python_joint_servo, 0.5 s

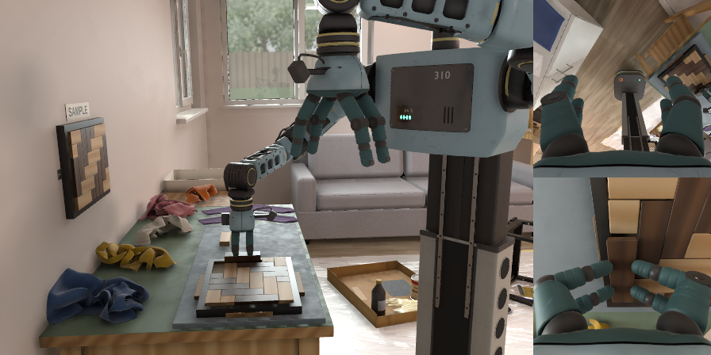R joints -10 54 -10 107 50 -83 -31, 362 -375 46, 0 0 -100, 63 77 0, 20, tips 19 -18 109, 19 18 109, -19 18 109, -19 -18 109. L joints 103 20 -87 64 -82 102 -44, 560 108 396, 0 0 -100, 0 -100 0, 112, tips 19 66 131, 19 -66 131, -19 -66 131, -19 66 131. Torso joints 818. Camera 1074 537 491, -65 -74 -20, -75 66 -2
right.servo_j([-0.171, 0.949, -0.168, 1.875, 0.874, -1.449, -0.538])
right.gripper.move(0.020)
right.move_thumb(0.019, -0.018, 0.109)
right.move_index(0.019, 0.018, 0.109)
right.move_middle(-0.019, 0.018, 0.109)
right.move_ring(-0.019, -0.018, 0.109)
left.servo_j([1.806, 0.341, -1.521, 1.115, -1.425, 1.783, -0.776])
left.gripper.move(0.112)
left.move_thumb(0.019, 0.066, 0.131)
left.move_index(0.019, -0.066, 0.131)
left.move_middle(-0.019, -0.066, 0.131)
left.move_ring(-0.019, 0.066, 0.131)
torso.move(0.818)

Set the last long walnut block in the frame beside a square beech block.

right.servo_j([-0.154, 0.923, -0.202, 1.841, 0.847, -1.426, -0.545])
right.gripper.move(0.005)
right.move_thumb(0.019, -0.011, 0.105)
right.move_index(0.019, 0.007, 0.101)
right.move_middle(-0.019, 0.007, 0.101)
right.move_ring(-0.019, -0.007, 0.102)
